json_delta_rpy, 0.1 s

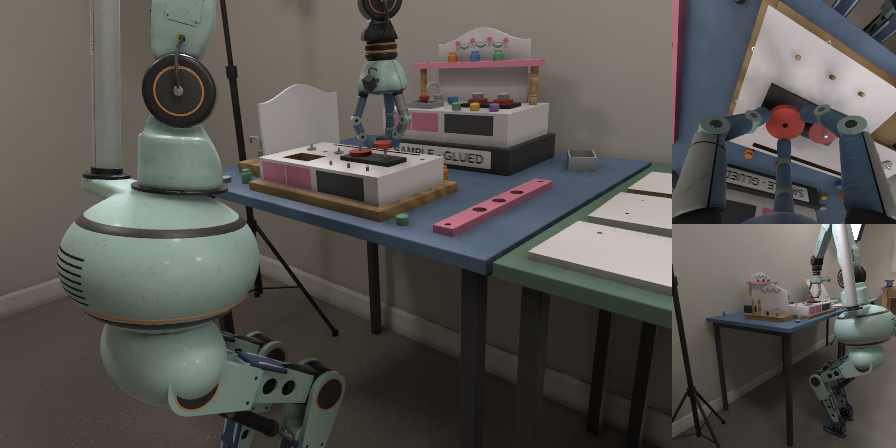R 277 -184 882, 0 0 -100, 6 100 0, 40, tips 0 -27 146, 25 15 146, -25 14 146. Base. Camera -485 -850 1060, 64 69 -32, 72 -70 -7

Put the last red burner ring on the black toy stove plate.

{"arm": {"position": {"x": 0.1, "y": 0.0, "z": -1.0}, "rotation": {"roll": 0.0, "pitch": -0.5, "yaw": 0.0}, "grip": 0.18}}
